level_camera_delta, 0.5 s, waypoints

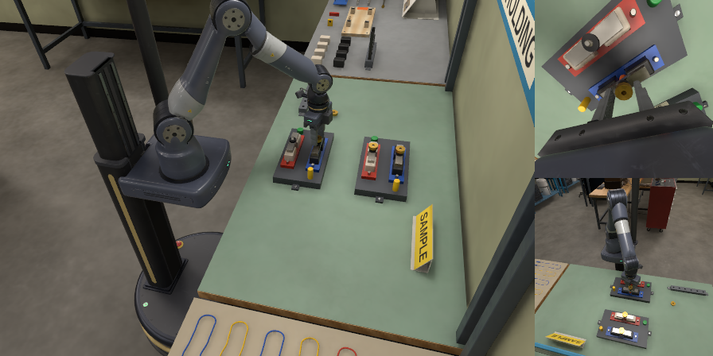R 118 874 1143, 0 100 0, 54 -1 84, 37. Base. Camera 1816, -4 67 74, 100 6 0

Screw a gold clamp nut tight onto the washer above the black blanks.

R500500501499376499500 B500500500
